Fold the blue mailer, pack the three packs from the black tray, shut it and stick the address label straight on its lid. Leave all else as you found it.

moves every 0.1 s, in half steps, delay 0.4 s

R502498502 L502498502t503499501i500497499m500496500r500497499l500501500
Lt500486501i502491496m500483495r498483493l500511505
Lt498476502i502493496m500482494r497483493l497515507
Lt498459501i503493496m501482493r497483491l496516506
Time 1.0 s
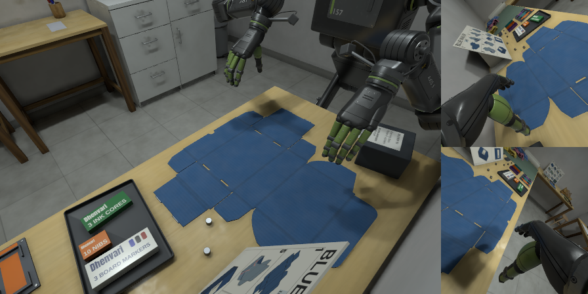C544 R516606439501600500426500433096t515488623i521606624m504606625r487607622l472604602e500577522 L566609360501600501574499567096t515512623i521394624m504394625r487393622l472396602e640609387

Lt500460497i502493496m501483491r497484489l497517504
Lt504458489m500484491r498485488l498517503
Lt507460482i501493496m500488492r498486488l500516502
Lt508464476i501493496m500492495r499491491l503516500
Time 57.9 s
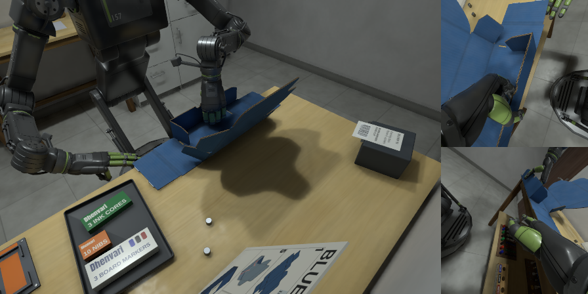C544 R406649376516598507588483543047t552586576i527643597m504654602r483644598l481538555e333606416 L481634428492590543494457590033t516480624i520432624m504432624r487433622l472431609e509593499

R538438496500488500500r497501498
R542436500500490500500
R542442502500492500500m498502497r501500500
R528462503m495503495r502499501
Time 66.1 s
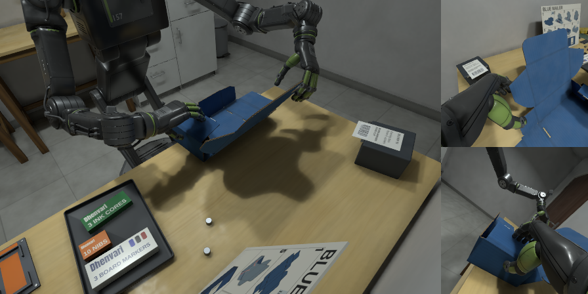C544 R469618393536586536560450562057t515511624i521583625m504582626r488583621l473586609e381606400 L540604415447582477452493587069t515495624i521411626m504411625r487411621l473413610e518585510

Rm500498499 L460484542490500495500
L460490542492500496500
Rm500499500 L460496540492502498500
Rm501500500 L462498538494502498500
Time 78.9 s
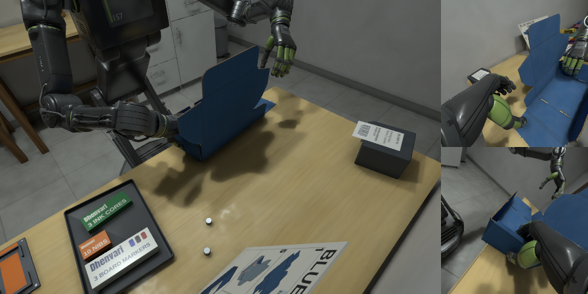C544 R465630388510599512565485574027t516533623i521575625m503575624r488574621l472574609e383602394 L532604445468591472477521595069t515495624i521411625m504411625r487411621l473413610e512589547

Rt501533485m501490498r500494499 L397506519498538466500
L387502510497532472500
L382504504497528476500
L380508498497526478500
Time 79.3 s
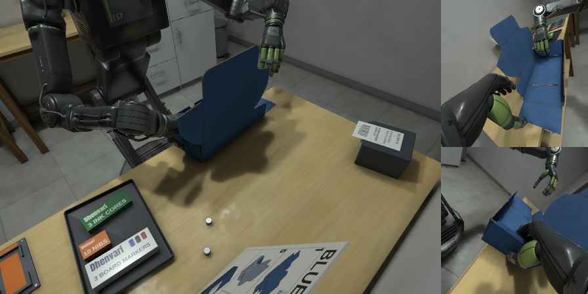C544 R465630388510599511565485574027t516533623i521575625m503575624r488574621l472574609e383602394 L522610455492597477523524594069t515495624i521411625m504411625r487411621l473413610e509588555

L387514486499522482500
L395518475499516486500
L406524461498510492500
L410530453500508496500
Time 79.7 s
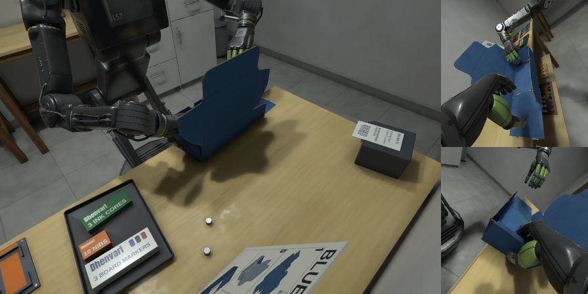C544 R465630388510599511566485574027t516533623i521575625m504575625r488574622l472574609e383602394 L501611456505597476545520587069t515495624i521411625m504411625r487411621l473413610e506589559

L412534452500506496500e456568428
L416536452498504496500e445564431
L426532454
L440528459500502498500
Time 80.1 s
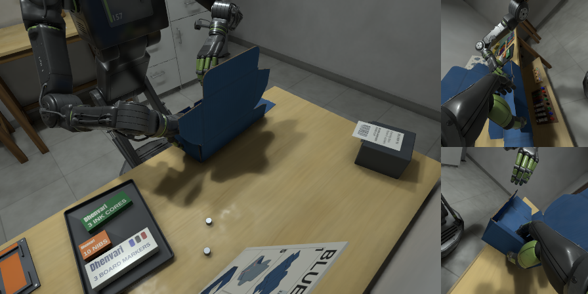C544 R465630388510599511566485574027t516533623i521575625m504575625r488574622l472574609e383602394 L479616450511596474556515581069t515495624i521411625m504411625r487411621l473413610e502601546

L456524464
L470520468
L478518469
L482518469
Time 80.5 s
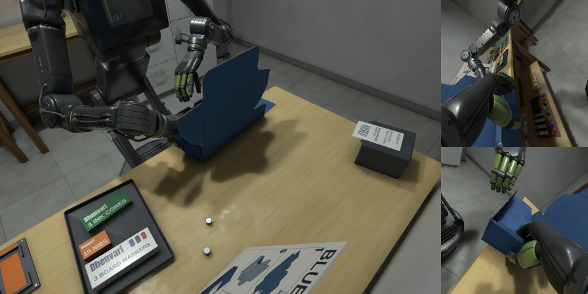C544 R465630388510599511566485574027t515533623i521575625m504575625r488574622l472574609e383602394 L463623439512596474559514580069t515495624i521411625m504411625r487411621l473413610e491612532

L482520469
L483518471
L489510481
hold
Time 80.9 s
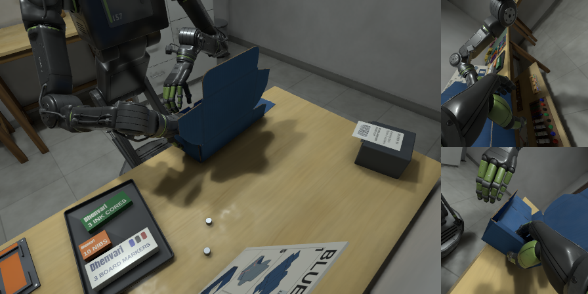C544 R465630388510599511566485574027t515533623i521575625m504575625r488574622l472574609e383602394 L456628431513596474559514580069t515495624i521411625m504411625r487411621l473413610e487615525

hold
hold
hold
hold
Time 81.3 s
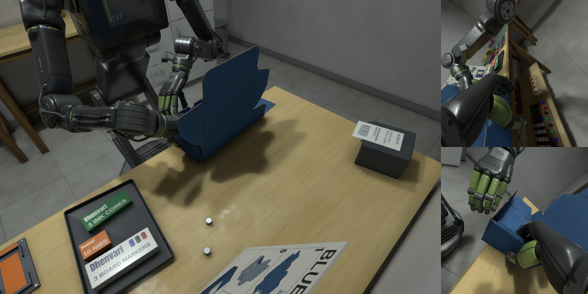C544 R465630388510599511566485574027t515533623i521575625m504575625r488574622l472574609e383602394 L453632426513596474559514579069t515495624i521411625m504411625r487411621l473413610e484616522

L502500502
hold
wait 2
Rt500526489i500483496m501492497 L500498502498502500500
Rt498519493i500487497m501494498r500495499 L502496502
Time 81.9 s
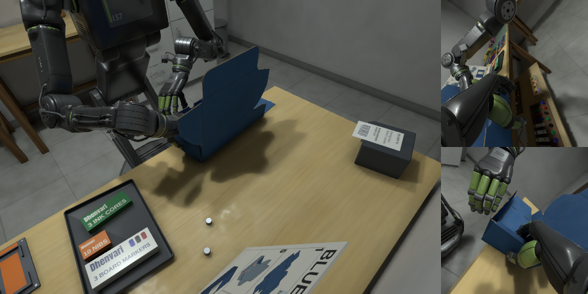C544 R465630388510599511566485574027t515533623i521575625m504575625r488574622l472574609e383602394 L454632426513596474559514579069t515495624i521411625m504411625r487411621l473413610e485616522

R500498502500500502500t498514495i500489498m501495498r500496499 L504498500
Rt498512496i500491499m500496499 L504498498
Rt499511496i500493499m500497499r500497500 L504498496
Rt499510497i500494499m500498500r500498500 L504496496
Rt499510497i500495499m500499500 L504498496
